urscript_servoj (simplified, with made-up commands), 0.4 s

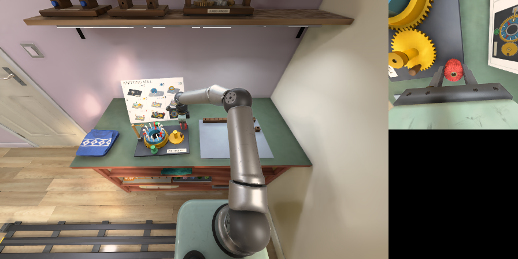R joints 5 61 47 79 -47 60 -41, 617 226 49, 0 0 -100, 100 1 0, 44. Torso joints 516. Base. Head 0 50. Camera 9 150 723, 64 0 -77, 0 -100 0
servoj([0.0940, 1.0658, 0.8165, 1.3755, -0.8229, 1.0554, -0.7106])
rq_move(153)
set_torso([0.516])
set_base([0.000, 0.000, 0.0000])
set_head([0.0016, 0.8728])

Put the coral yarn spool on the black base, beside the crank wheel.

servoj([0.0953, 1.0634, 0.8172, 1.3764, -0.8222, 1.0555, -0.7113])
rq_move(132)
